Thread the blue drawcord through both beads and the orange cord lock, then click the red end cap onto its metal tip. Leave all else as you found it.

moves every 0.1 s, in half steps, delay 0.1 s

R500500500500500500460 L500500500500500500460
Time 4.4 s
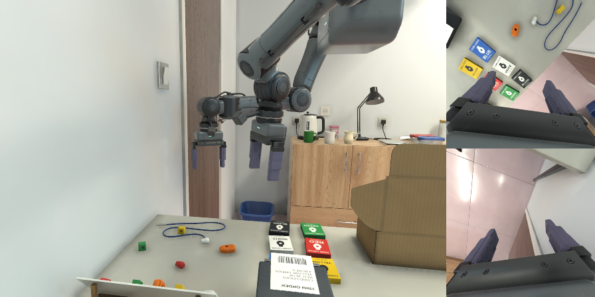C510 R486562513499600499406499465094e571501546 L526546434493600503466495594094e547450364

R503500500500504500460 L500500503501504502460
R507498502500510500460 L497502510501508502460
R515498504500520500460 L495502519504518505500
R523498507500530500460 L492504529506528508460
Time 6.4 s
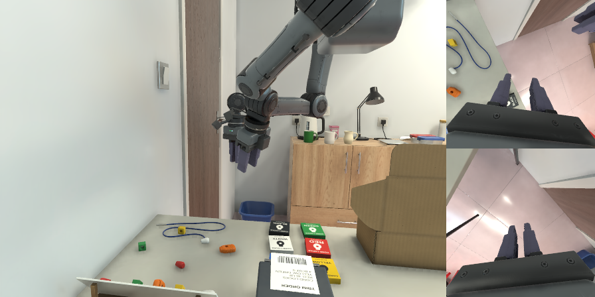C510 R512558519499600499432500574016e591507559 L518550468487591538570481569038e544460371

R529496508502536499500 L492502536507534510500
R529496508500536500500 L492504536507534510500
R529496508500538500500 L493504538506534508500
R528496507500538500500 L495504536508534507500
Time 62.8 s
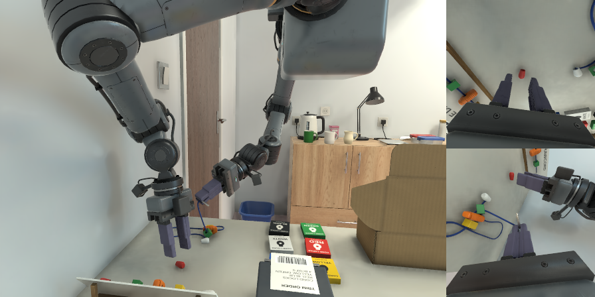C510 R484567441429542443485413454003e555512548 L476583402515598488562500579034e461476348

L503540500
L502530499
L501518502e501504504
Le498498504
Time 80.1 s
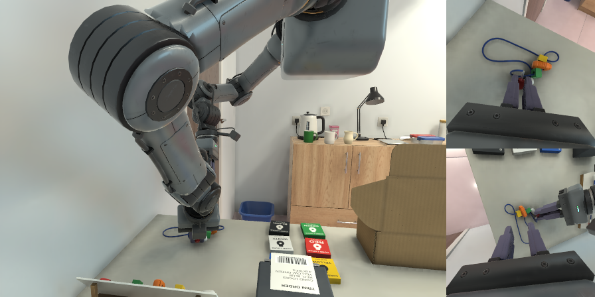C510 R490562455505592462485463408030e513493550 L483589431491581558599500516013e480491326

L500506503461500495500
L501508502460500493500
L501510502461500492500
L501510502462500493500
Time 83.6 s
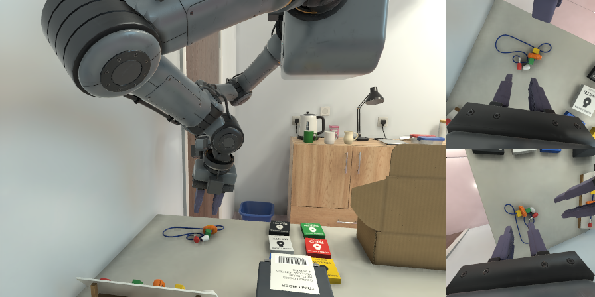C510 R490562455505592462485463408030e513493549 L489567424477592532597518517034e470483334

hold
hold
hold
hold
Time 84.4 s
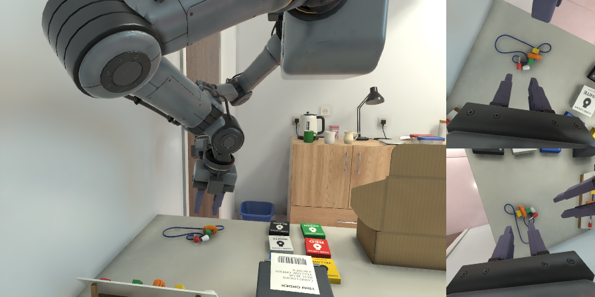C510 R490562455505592462485463408030e513493549 L489568424477592532597518517034e470483334

done
